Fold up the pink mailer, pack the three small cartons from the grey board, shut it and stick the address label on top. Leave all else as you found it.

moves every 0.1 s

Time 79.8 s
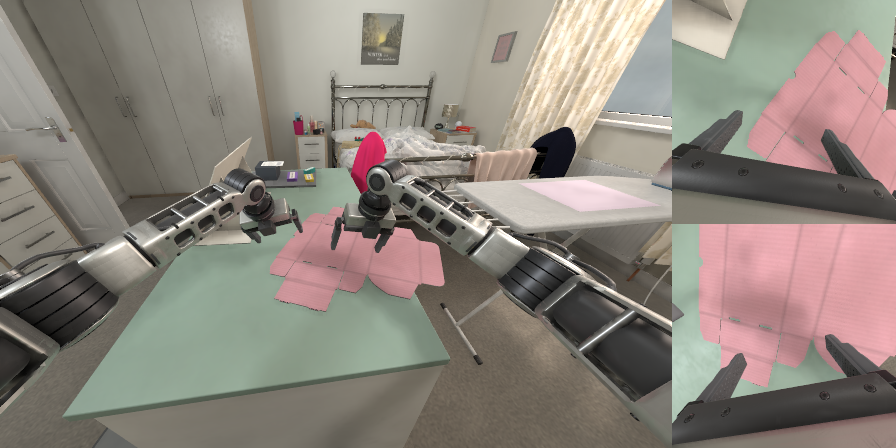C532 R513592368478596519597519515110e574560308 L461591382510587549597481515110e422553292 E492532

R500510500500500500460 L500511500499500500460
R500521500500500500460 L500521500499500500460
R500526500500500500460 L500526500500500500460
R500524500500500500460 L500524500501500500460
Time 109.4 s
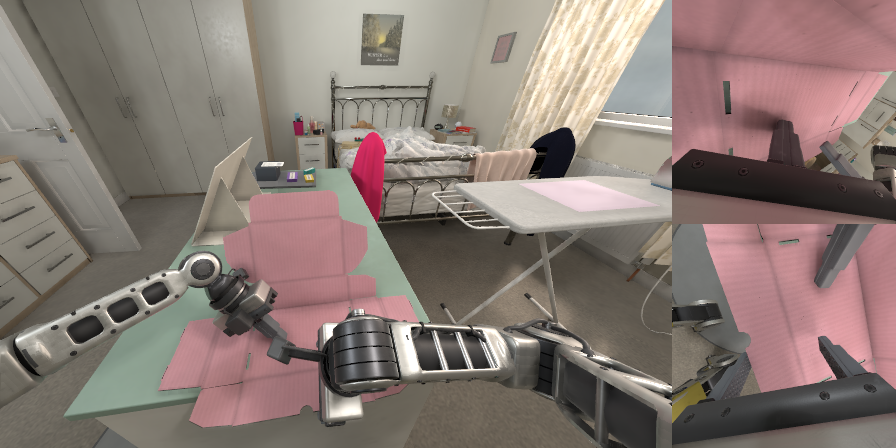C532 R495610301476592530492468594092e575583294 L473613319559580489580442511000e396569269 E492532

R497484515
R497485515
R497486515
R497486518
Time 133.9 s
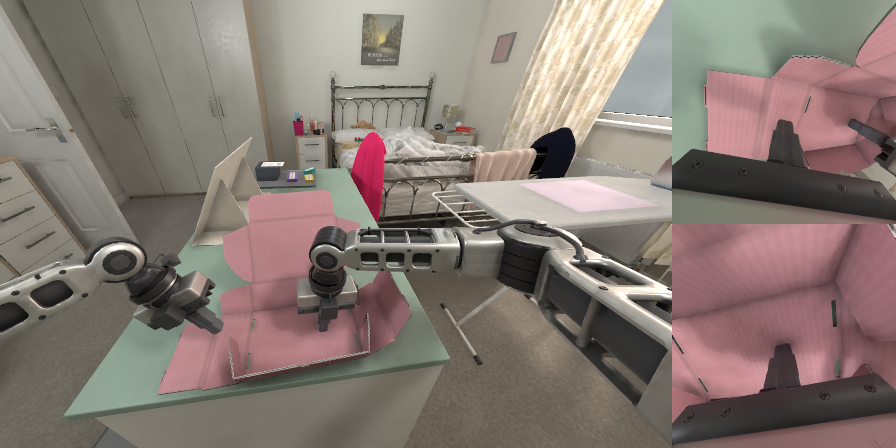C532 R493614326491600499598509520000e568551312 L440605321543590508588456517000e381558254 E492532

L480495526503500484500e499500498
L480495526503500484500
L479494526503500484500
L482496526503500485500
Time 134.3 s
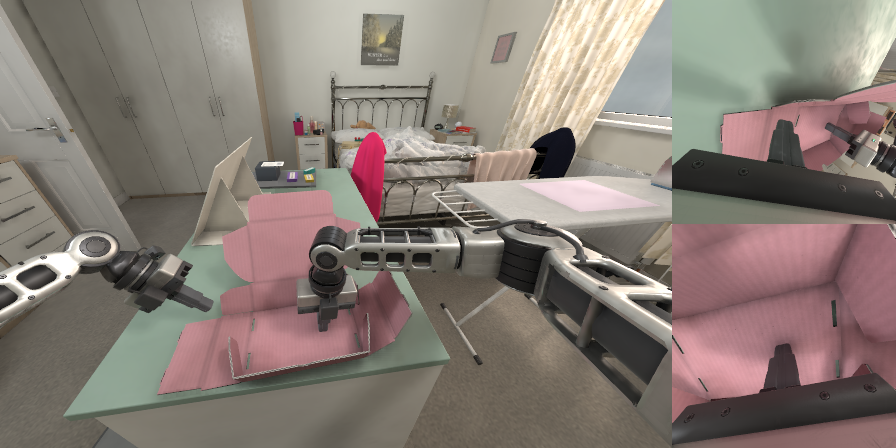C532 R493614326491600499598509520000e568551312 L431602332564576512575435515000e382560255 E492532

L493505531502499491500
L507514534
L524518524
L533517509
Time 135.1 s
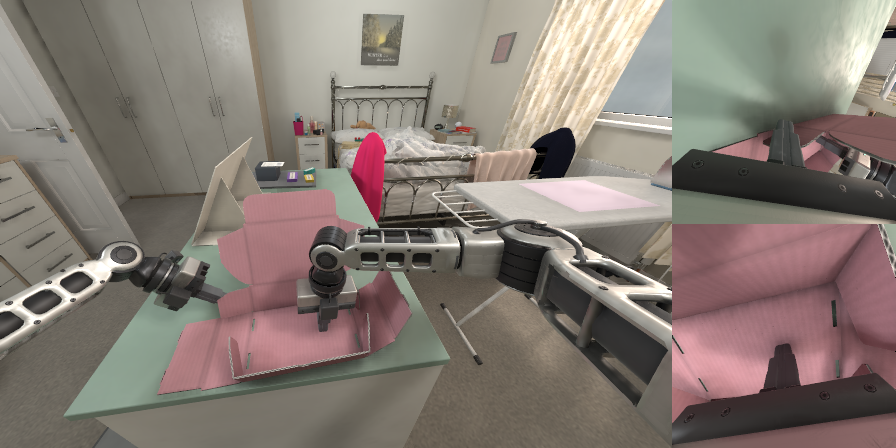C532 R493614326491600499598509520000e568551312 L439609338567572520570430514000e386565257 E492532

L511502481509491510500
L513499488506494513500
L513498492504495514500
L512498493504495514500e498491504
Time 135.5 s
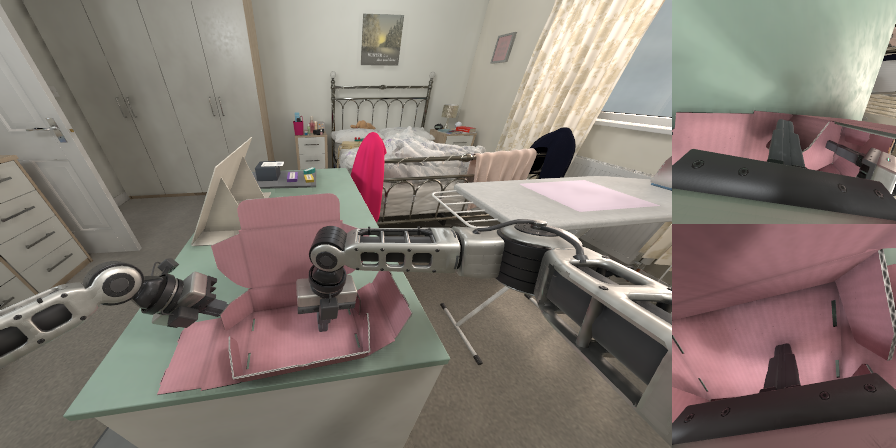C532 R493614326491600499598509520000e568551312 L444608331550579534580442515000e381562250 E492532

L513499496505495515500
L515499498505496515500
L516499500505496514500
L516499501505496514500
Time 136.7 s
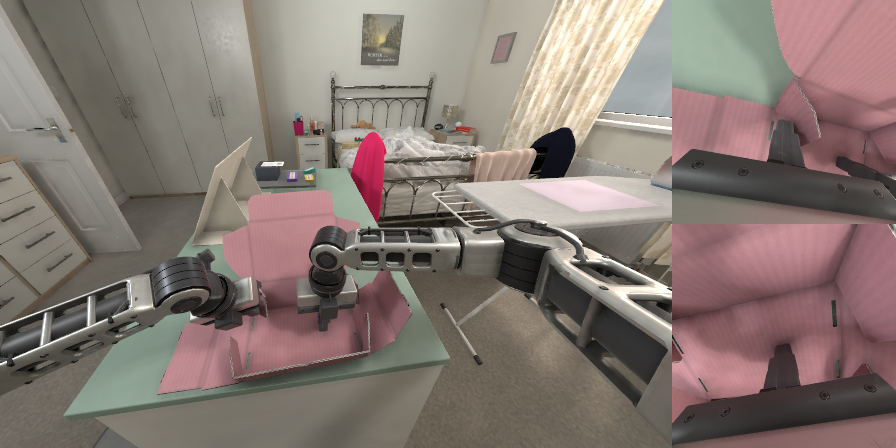C532 R493614326491600499598509520000e568551312 L455607331515587546595474519000e388564263 E492532

L477503496
L478503497
L486503499e492493491
L495502501
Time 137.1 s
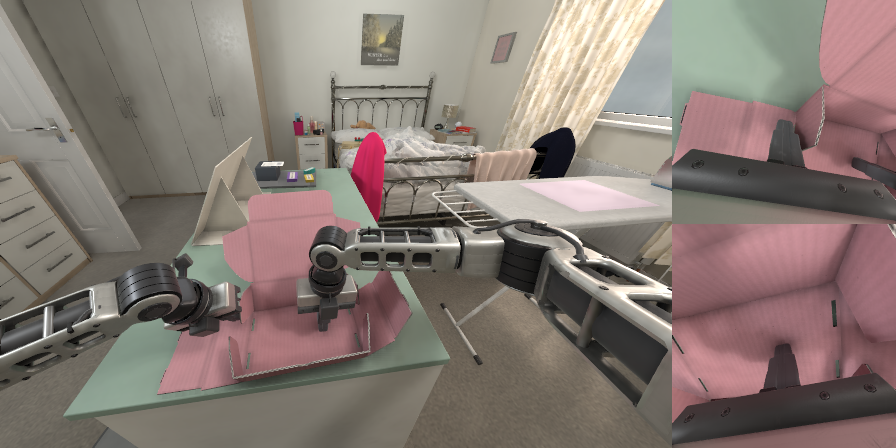C532 R493614326491600499598509520000e568551312 L447608329515587546595474519000e383561257 E492532

L499501501
hold
hold
L491503494493501502540
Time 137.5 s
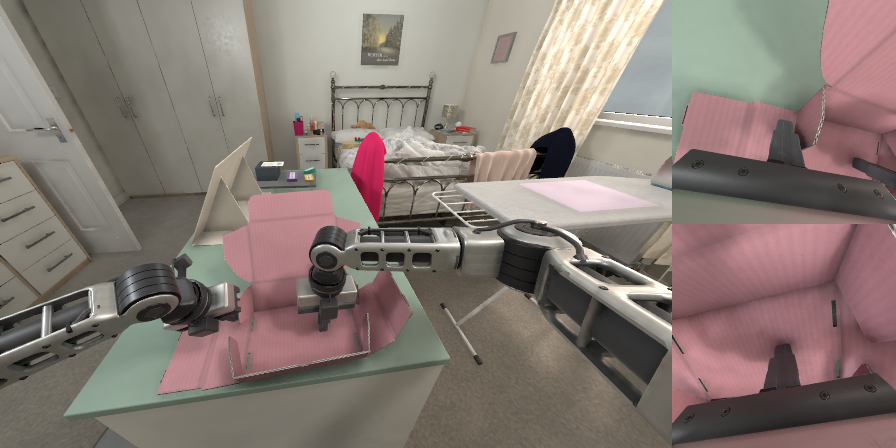C532 R493614326491600499598509520000e568551312 L446608329515587546595474519000e383561257 E492532

L482504486487502504540
L479504483485503504540
L480505483484503504540
L479505483484503504539
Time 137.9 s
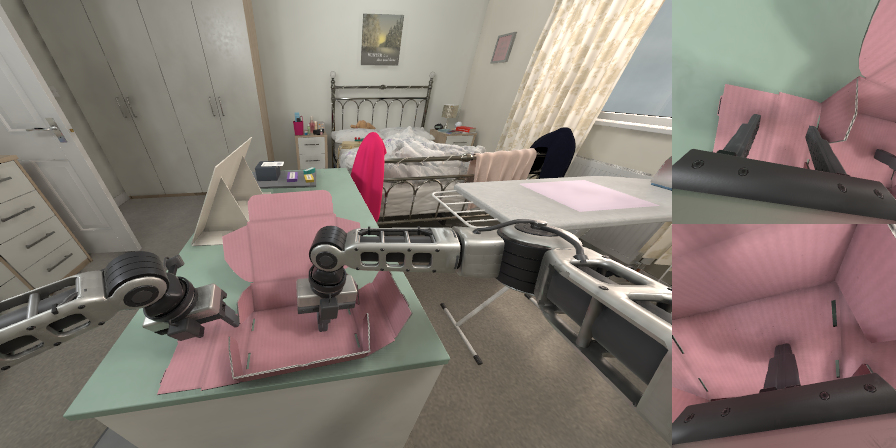C532 R493614326491600499598509520000e568551312 L438609322511596527597483520078e382557256 E492532

L479504482484503504500
L479504482484502504500
L480504484485502504500
L488509491491502503500
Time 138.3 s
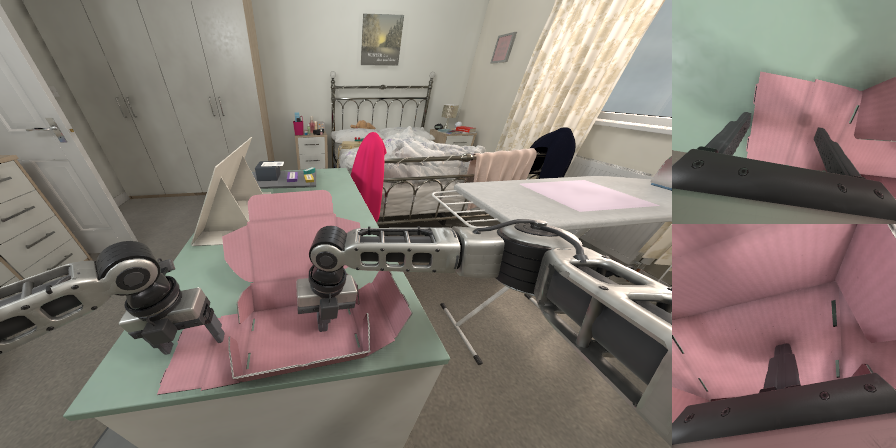C532 R493614326491600499598509520000e568551312 L429611314506600504598493519088e381555256 E492532

L498514498497501501492
L505512501499500500500
L508504502
L508493503
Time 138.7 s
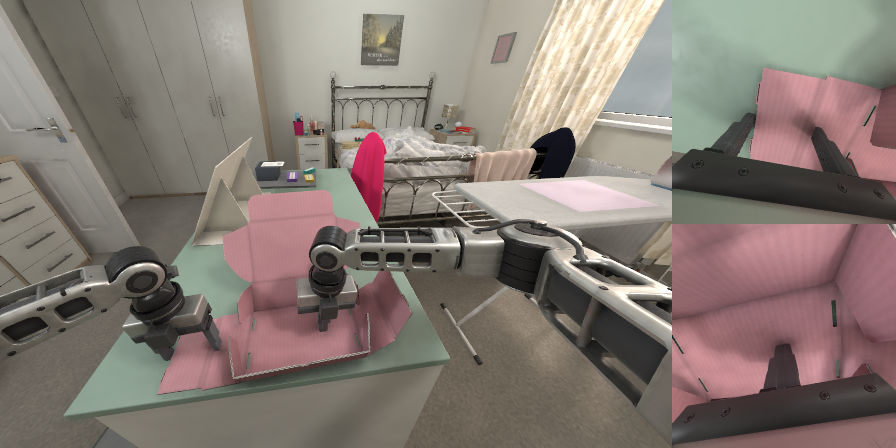C532 R493614326491600499598509520000e568551312 L430614314505600501598495518080e382557257 E492532

L506485502
L509480503
L511481503500500499491
L513483504
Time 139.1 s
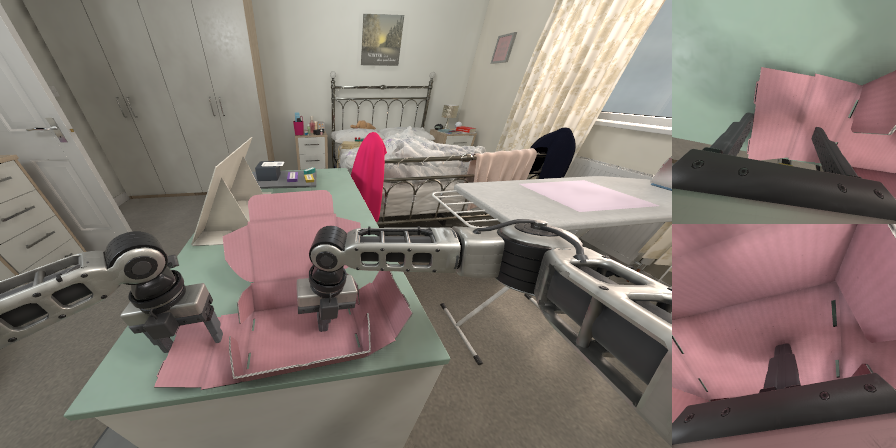C532 R493614326491600499598509520000e568551312 L432607314504600501598496519081e383555259 E492532

L514485504501501498480
L517488504501501498500e504495509
L515492503500500498517
L500496501500500500500
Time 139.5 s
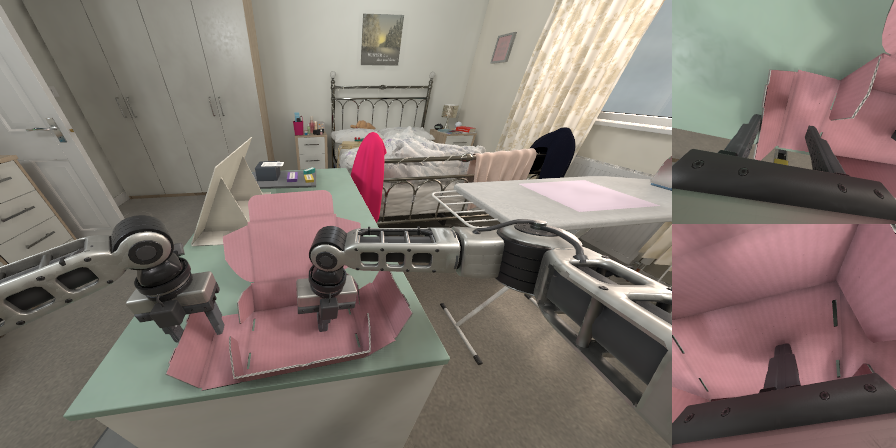C532 R493614326491600499598509520000e568551312 L437601315504600501598496519071e384553263 E492532

L484503498500500501517
L478514497
L482524498
L491527499
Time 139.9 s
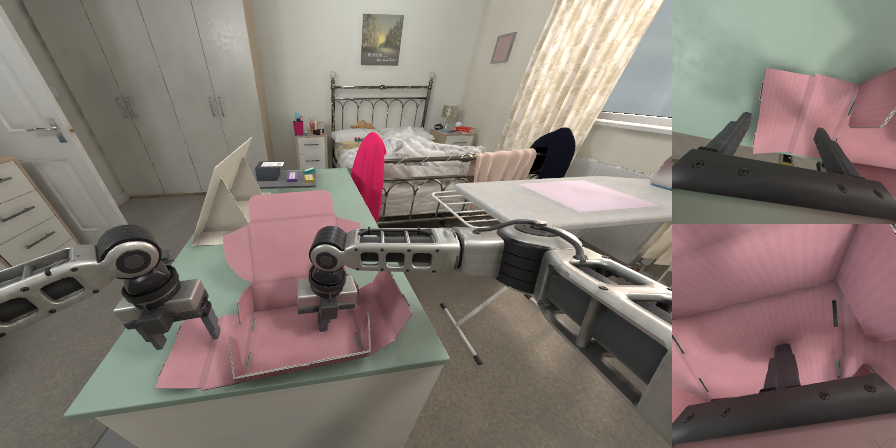C532 R493614326491600499598509520000e568551312 L430606314503600501598497519088e382554258 E492532

L499524500500500500478
L502514502500500501500
L502503502499500502485
L503491502499500502500
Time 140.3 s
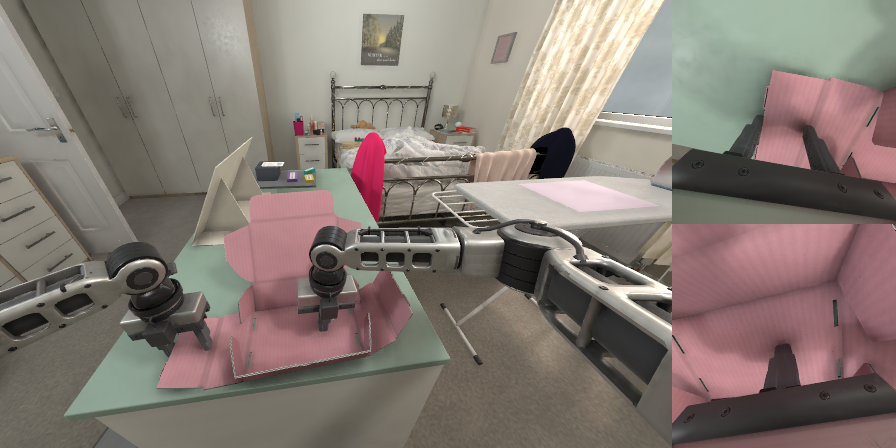C532 R494614326492600499598509520000e568551312 L429612314501600500598499519054e382556258 E492532

L509485502500501501476
L511484502
L516489503500501498468
L514494503
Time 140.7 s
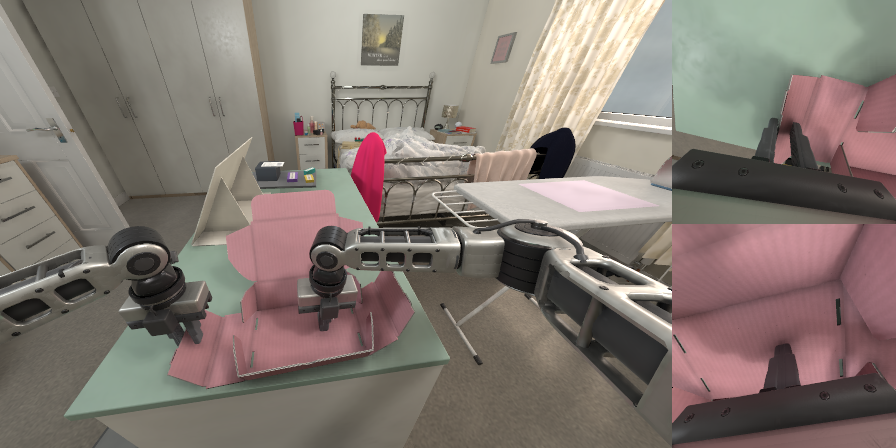C532 R494614327492600499598508519000e568551312 L432605314500600501598500519013e383554261 E492532

R498510499499500500500 L510501502
R499510499 L506505501499500501500
L505505501
hold
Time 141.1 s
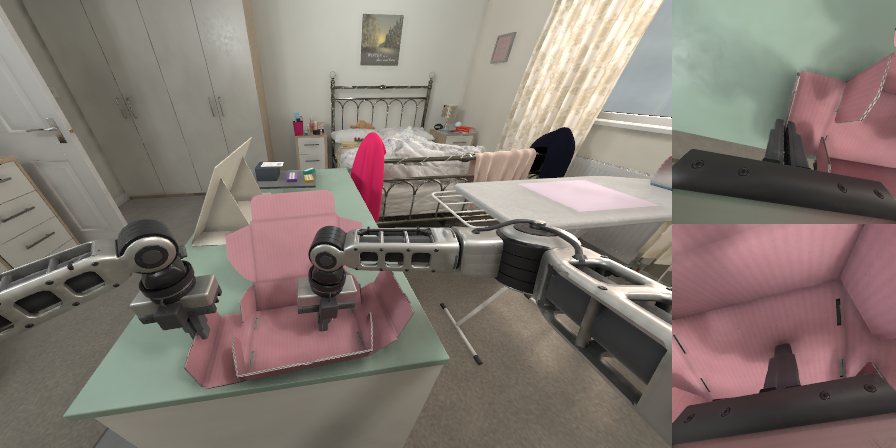C532 R493614327492600499598508519000e568551312 L436603315502600501598498518003e385555263 E492532

hold
L495506499
hold
L495505499
L498496499498500505500
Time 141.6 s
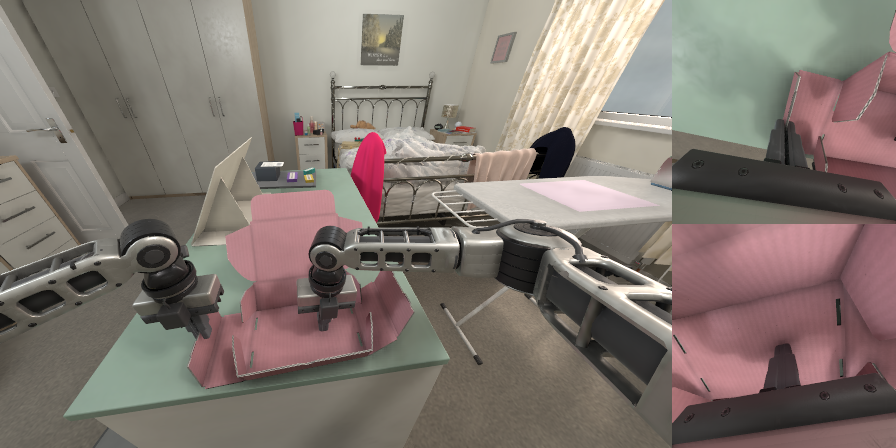C532 R493614326492600499598508519000e568551312 L437603315502600501598498519002e385555263 E492532

L502485500498500507500
L510475502498500507500
L518471504498500506500e515480526
L527474505498501506500e519473530
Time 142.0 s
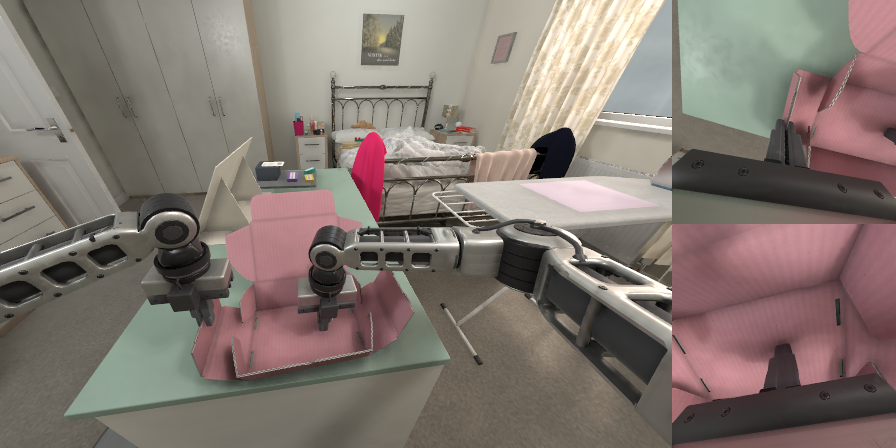C532 R493614326492600499598508519000e568551312 L442593316491600499598509519002e390550271 E492532

L533479506498501505500e524472531
Re499501500 L537488507499501504500e528474529
L537496507499501503500e528476525
L530503505499501504500e527480521
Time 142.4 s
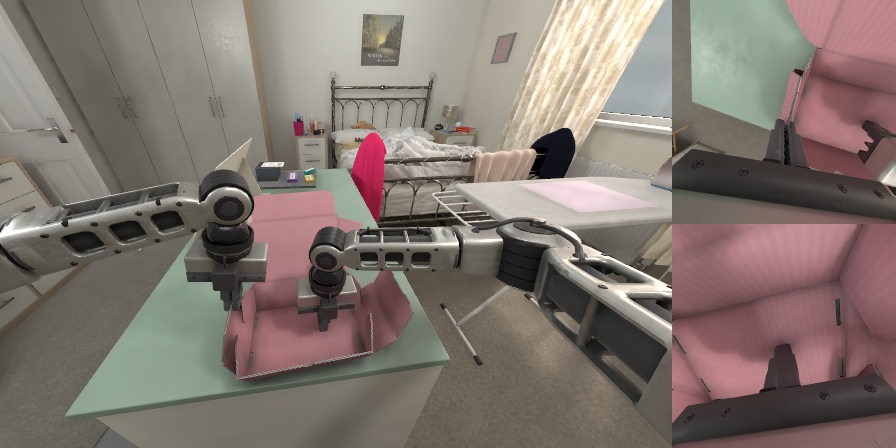C532 R493615327492600499598508519000e568551312 L455586319479598496596521519003e402538285 E492532

L520508503499501503537e520487513
L502508500500501496500e494497496
L485500499503500489500e472500481
L482480498503500487500e466494475
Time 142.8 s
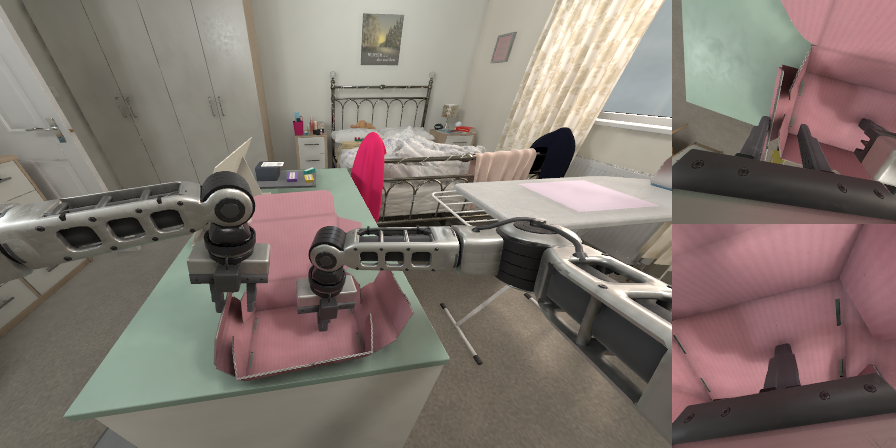C532 R493615326492600499598508519000e568551312 L454586318485599497597515519040e402535285 E492532

L489467499502500489500
L495475500501500494500
L498491501
hold
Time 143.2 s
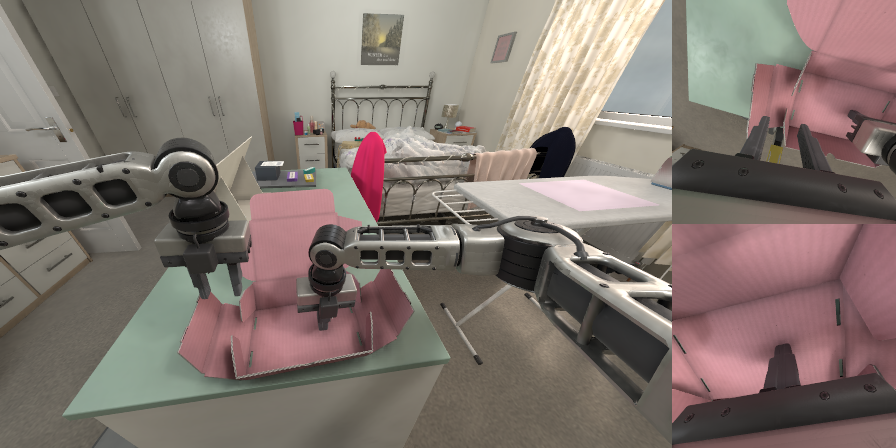C532 R493614326492600499598509519000e568550312 L452577318493600499598507518040e396530279 E492532

L500501501
L500501501499504500540
L500501501498522499540
L500501501497541499540
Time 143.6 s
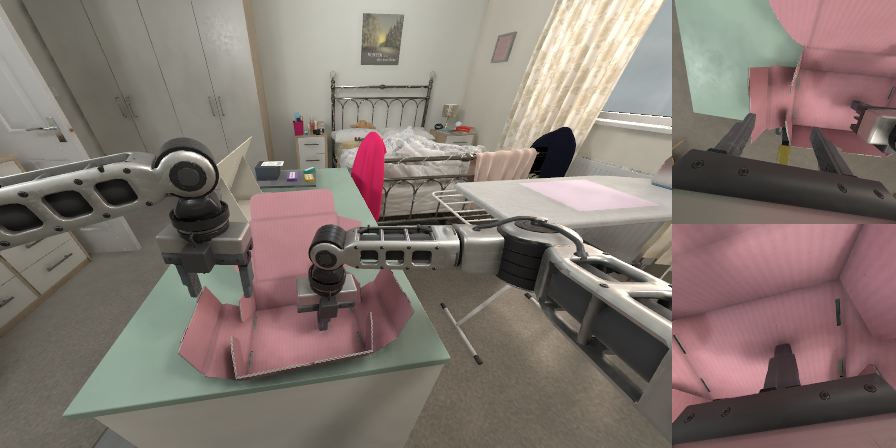C532 R493614326491600499598509519000e568550312 L452577318493600499600507497085e396531279 E492532

L499501501496550499525
L500501501496552499500e500499500
L500501501497553499500
L500501501497553500500
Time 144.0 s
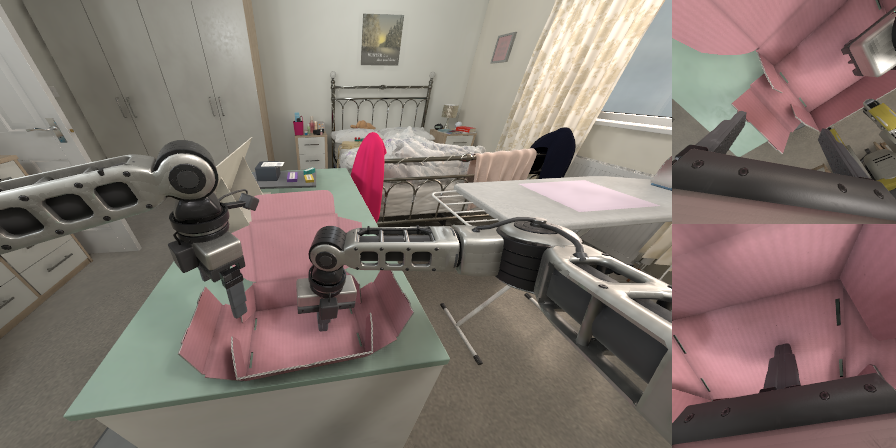C532 R493614326491600499598509519000e568550312 L452578318493600499569504428101e395532279 E492532

L499501501496553500500
L500503502496549499500
L500514504499531497500
L501526506501511494500
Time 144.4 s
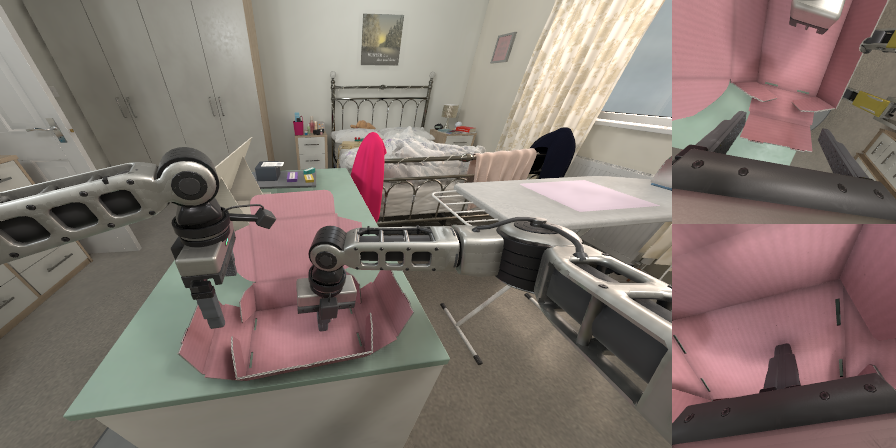C532 R493614326491600499598509519000e568550312 L452581318496600500519500402101e395534279 E492532

L501531506501502493500e494514494
L500530506501500494500
L500524505501499496500
L500517502
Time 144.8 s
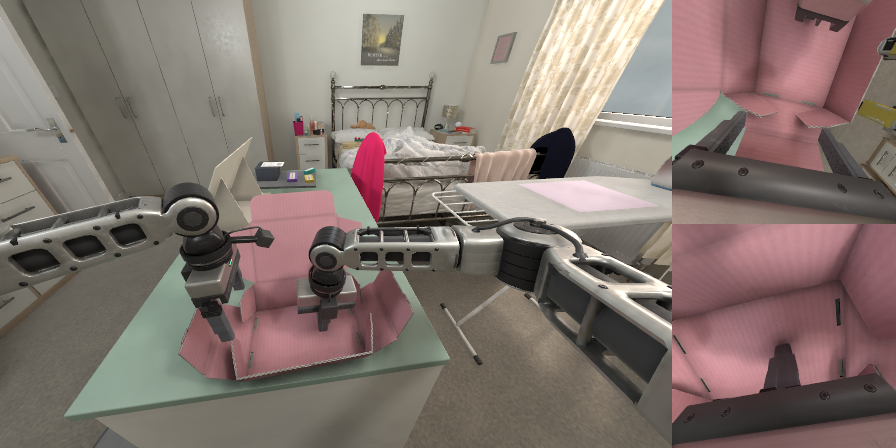C532 R493615326492600499598509519000e568551312 L453593320503600501519500402101e393541277 E492532

L500513501
L500513501500500500474
L502512500
L504512499500500500460
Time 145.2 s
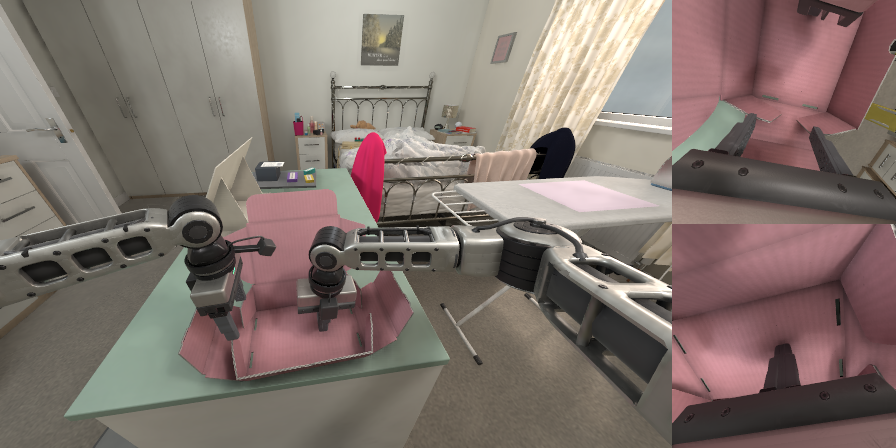C532 R493615326491600499598509519000e568551312 L453597320503600502519501402061e393543277 E492532

L506514498499500500476
L506517497
L504515498
L503515497
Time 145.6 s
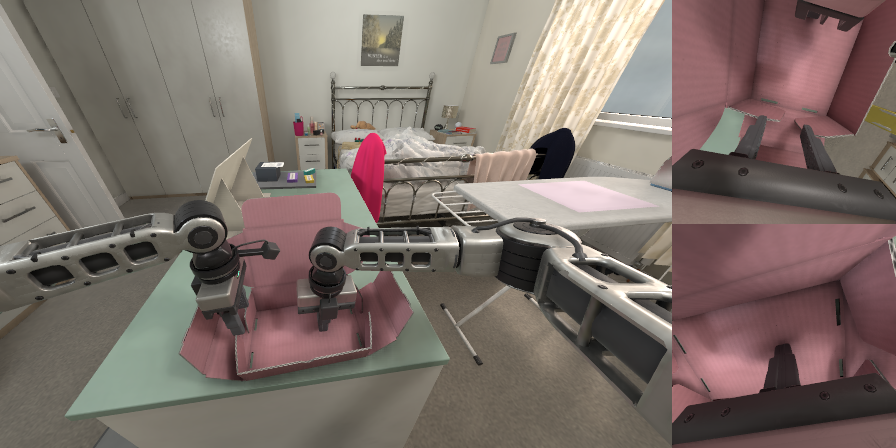C532 R493615327491600499598509519000e568551313 L454598321503600503519502402048e394544278 E492532

hold
hold
R503494500
R507477501
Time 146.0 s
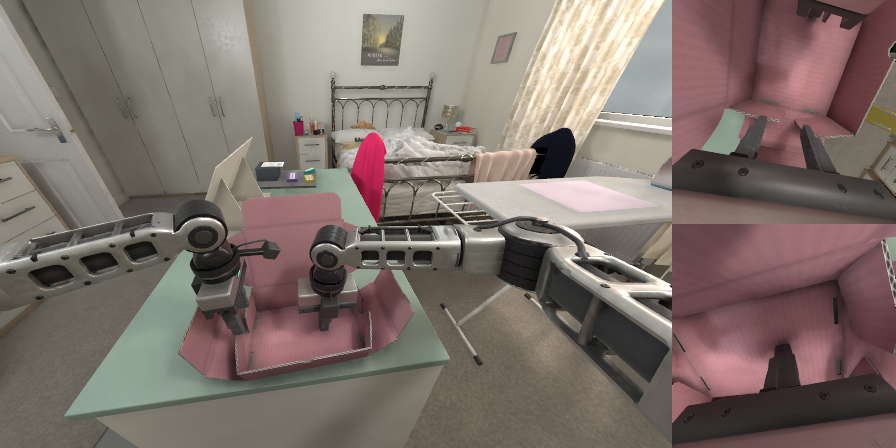C532 R494612326492600498598508519000e568550312 L455598320503600503519502402047e394544277 E492532

R508463503
R509460503
R508461503
R510463503
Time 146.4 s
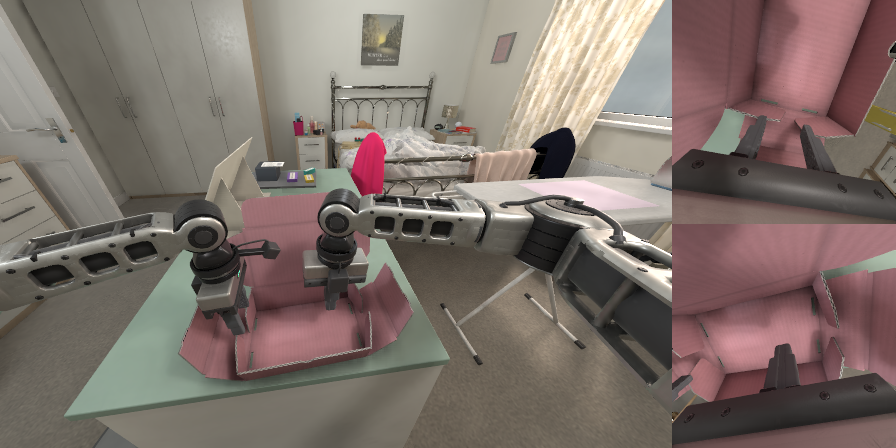C532 R498595327491600499598509519000e573543312 L455598320503600503519502402048e394544277 E492532

R515468504499500501500
R522474505499501503500e523485494
R525477506499501504500
R527480506499500503500
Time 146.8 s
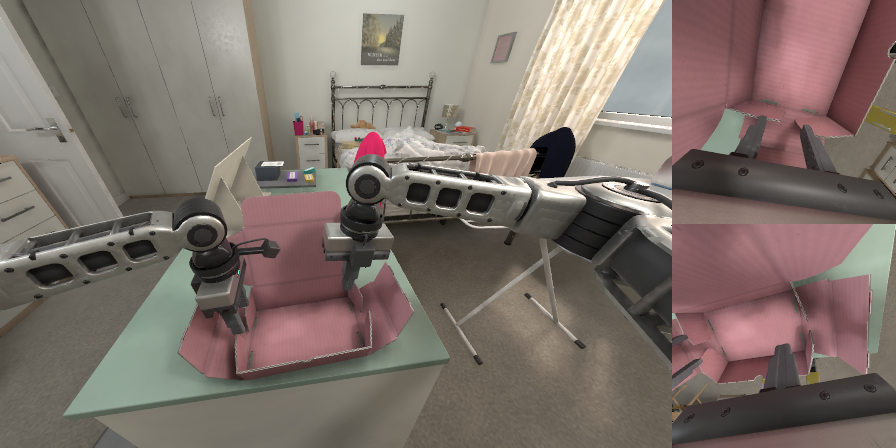C532 R507583329487599498597513519000e582536310 L455597320503600503519502402048e394544277 E492532

R532488507499500503500
R537497508499500503500
R541503509499500503500
R541503509499500503500
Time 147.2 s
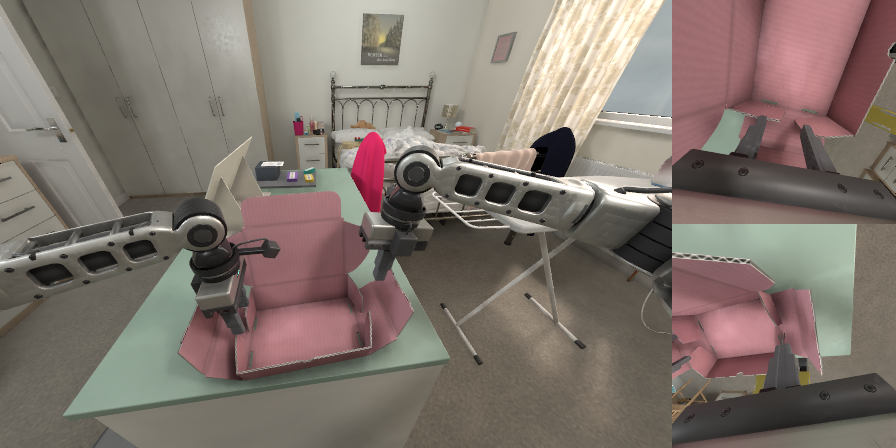C532 R524581332482598497597518519000e596537303 L455597320503600503519502402048e394544277 E492532

R541503509499500502500
R540504509499500503540
R534514508498500509540
R527525506497500515540
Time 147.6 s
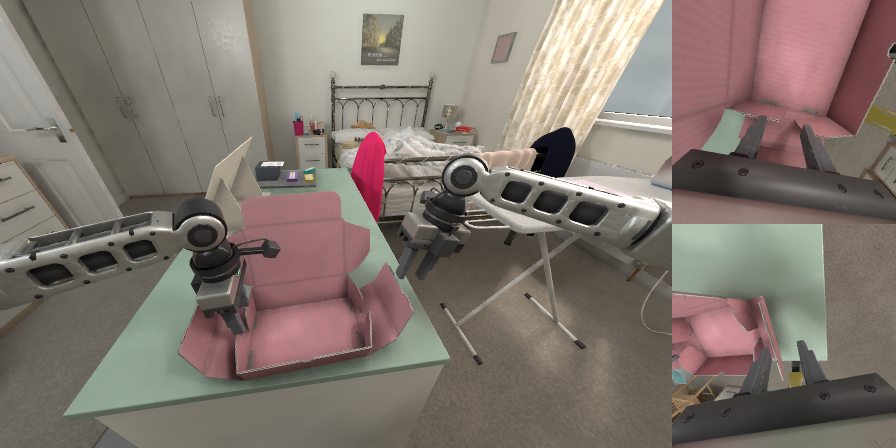C532 R539585335472596495594528518046e608539293 L455597320503600503519502402048e394544277 E492532

R523530506496500518500e523511473
R518529505496500518500
R496523501497500514500
R473515496498500510500
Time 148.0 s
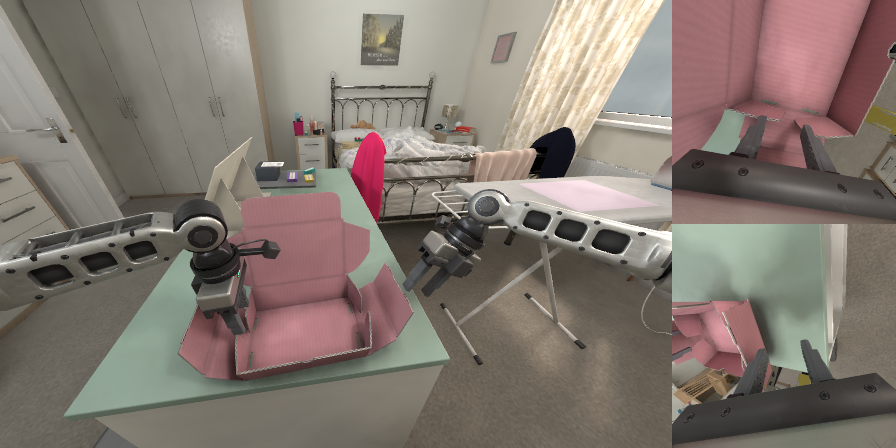C532 R542596336450586490585551516046e614545285 L455598320503600503519502402048e394544277 E492532

R464506494
R468500495500500502500
R470497495
R469497495
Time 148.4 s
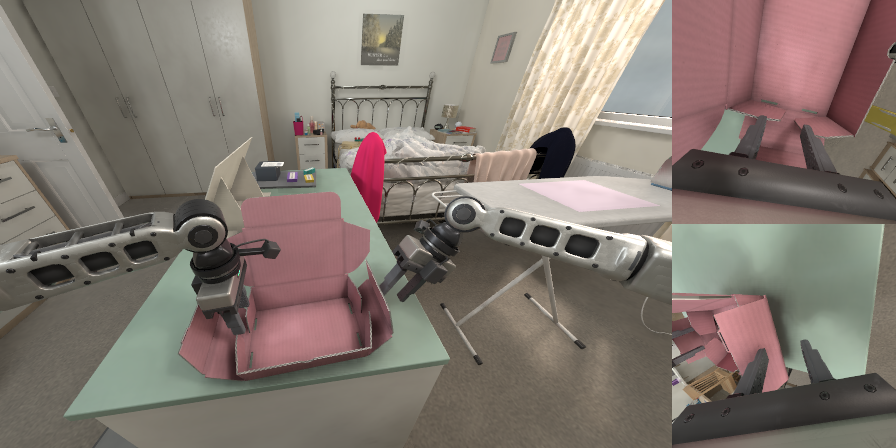C532 R528596333448585490583553516046e610547289 L455598320503600503519502402048e394544277 E492532

R466502494
R465506494 L501515496498500500482
R477506496 L506518497
R491503499 L511516499
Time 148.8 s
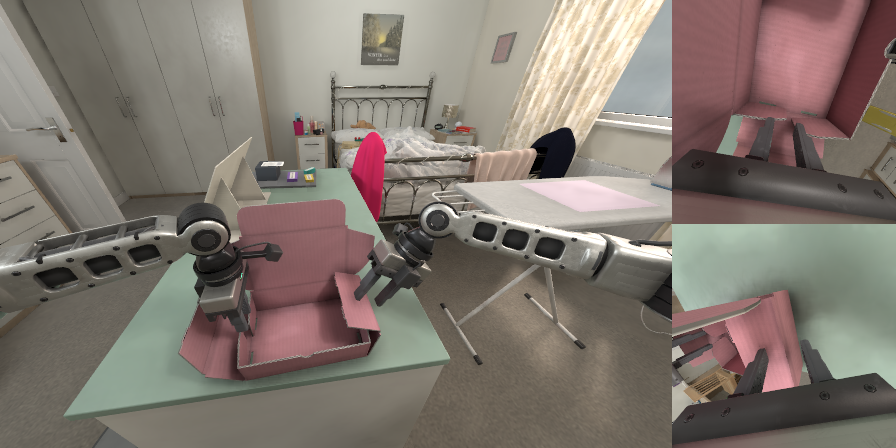C532 R517597331448585490583553516046e605549295 L456599320504600503519502402027e394544278 E492532

L513516499
L512517498497500500505
L510517497
R498503501500500498500 L507515496
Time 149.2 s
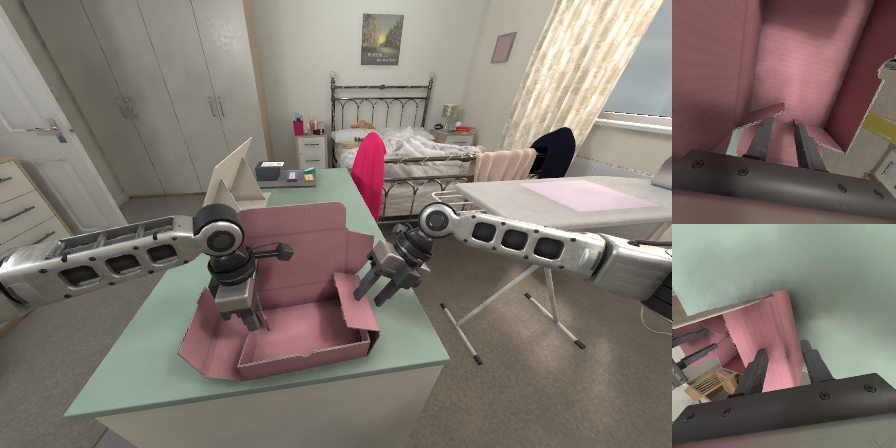C532 R517597331448585490583553516046e604549295 L461600322504600504520503402031e398545281 E492532

R488504499501500492500e485493514
R478505497503500485504
R480505497503500482500 L502514493
R489505498503500483500
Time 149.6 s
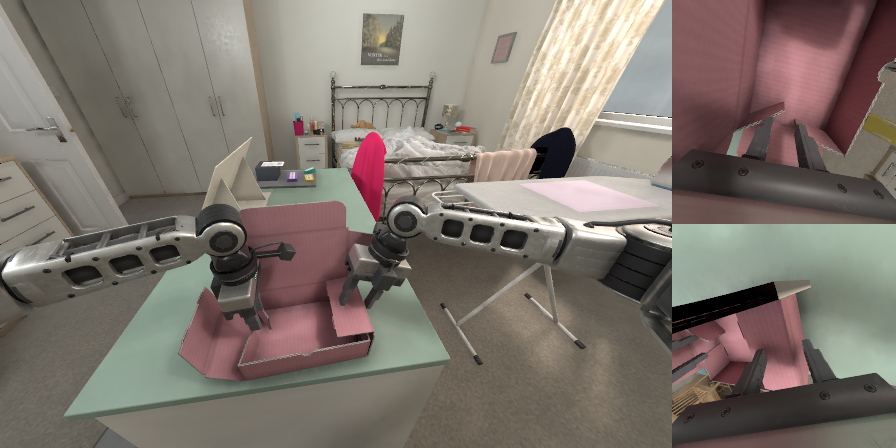C532 R510598329466594493592535518050e596546302 L461600322504600505520504402032e398545281 E492532

R494504500503500484500
R495503500503500484504
R496504500503500485500
R498504500502500487500
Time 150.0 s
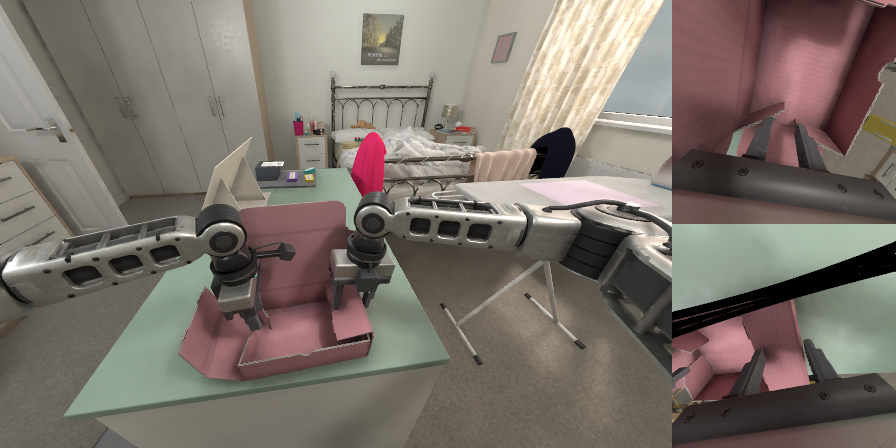C532 R508599329487599498597513519054e585543308 L461600322503600505520504402032e398545281 E492532

R499504500502500488500
R499505501502500488493
R501512501502500490500
R504517501501500492484
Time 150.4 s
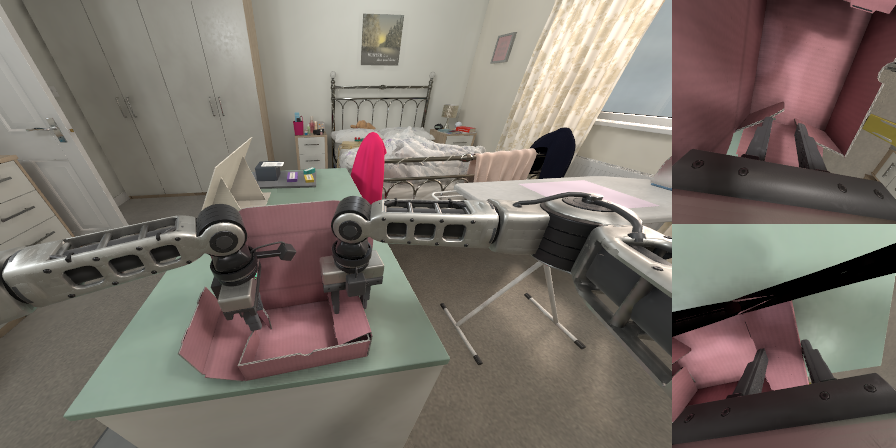C532 R508602329503600501598497519040e577541311 L461600322504600505520504402032e398545281 E492532

R505518501501500493500
R506516502501500493493
R508513502501500493500
R508512502501500493500
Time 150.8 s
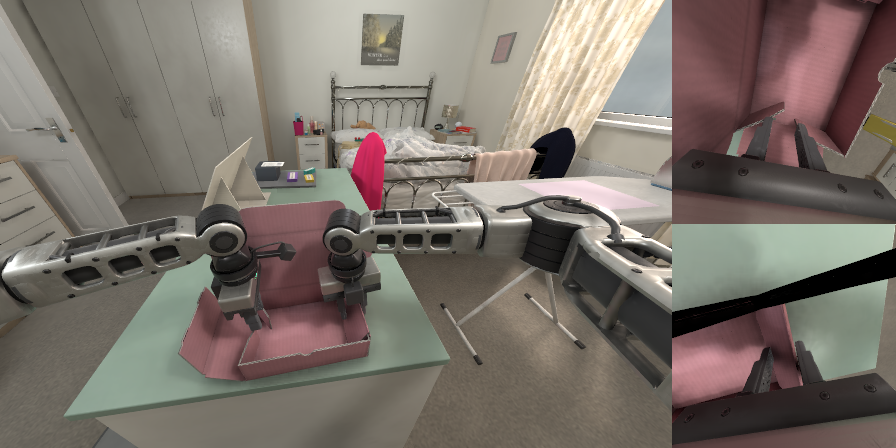C532 R510607330512599503597488519032e574542312 L461600322504600505520504402032e398545281 E492532

R507510502
hold
hold
R504505501
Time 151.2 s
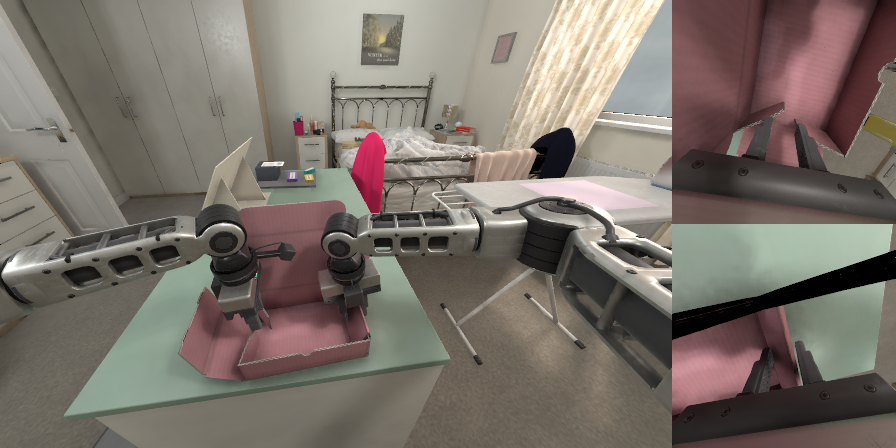C532 R511608330514599504597485519032e573543312 L461600322504600505520504402032e398545281 E492532

hold
hold
hold
hold
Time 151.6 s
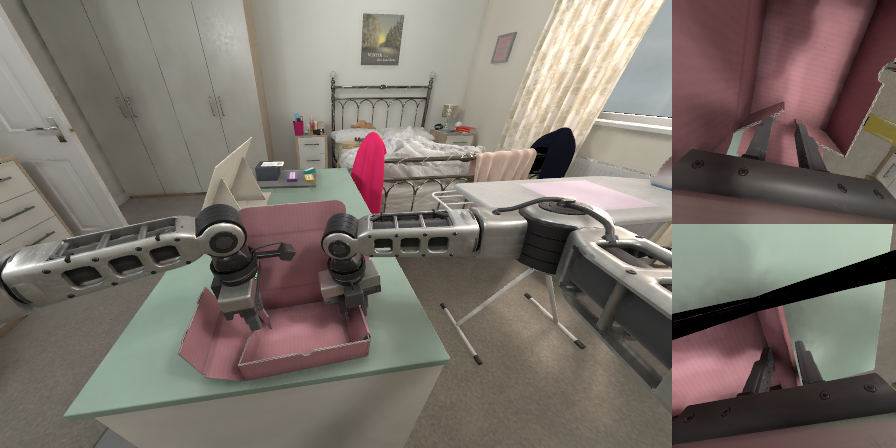C532 R511608330514599504597485519032e573543312 L461600322504600505520504402032e398545281 E492532

hold
hold
R505502501498500505484
R507501501499500510468
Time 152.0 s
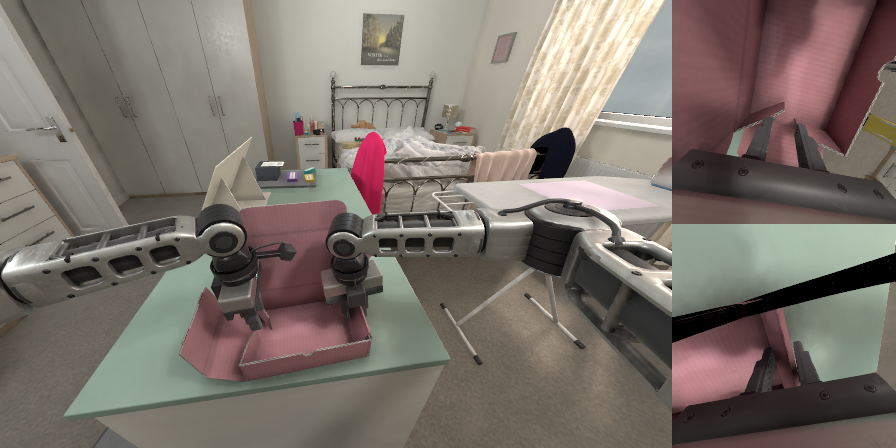C532 R512608330509600502598491519021e575543312 L462600322504600505520504402032e398545281 E492532

R507500503505500509500e523498493
R504501505512500504500
R502501507516500502500
R501500508518500502500
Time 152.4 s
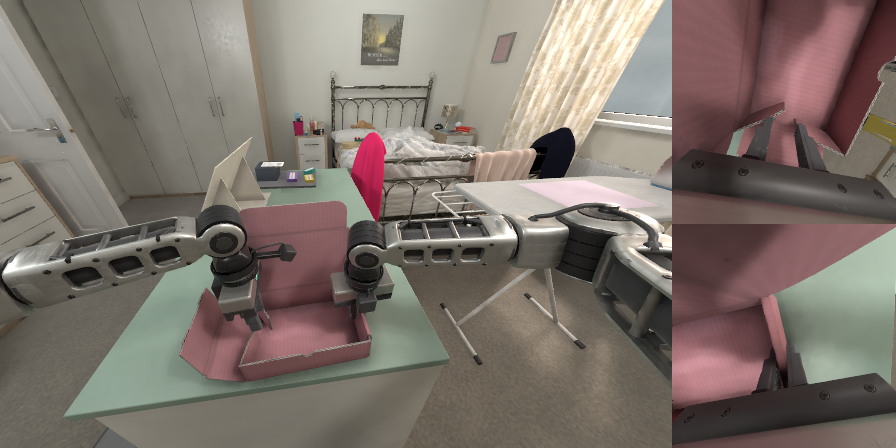C532 R512609331498599517598499520009e583543309 L462600322504600505520504402032e398546281 E492532

R501500508518501501500
R501500509519501501500
R501499509519501502500
R500499510519501502500
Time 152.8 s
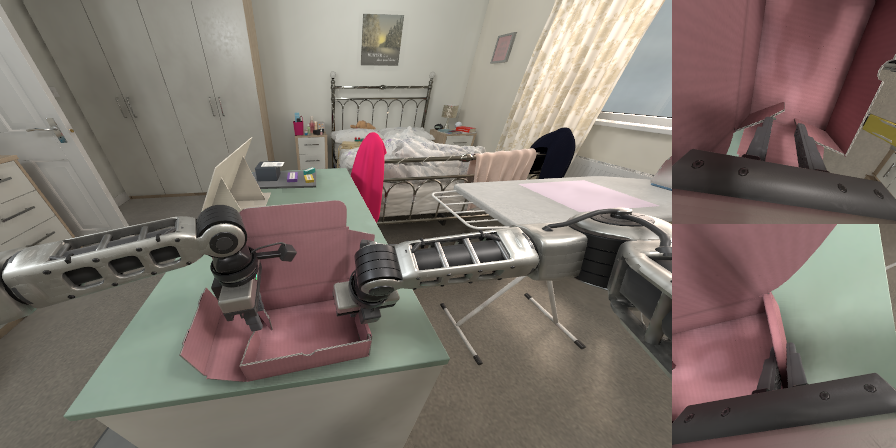C532 R512608332493592539598499520009e586544308 L462600322504600505520504402031e398546281 E492532

R500499510519501503500
R500499510519501503500e502507498
R501499509519502503500e502508498
R500499509518502504500e501509498
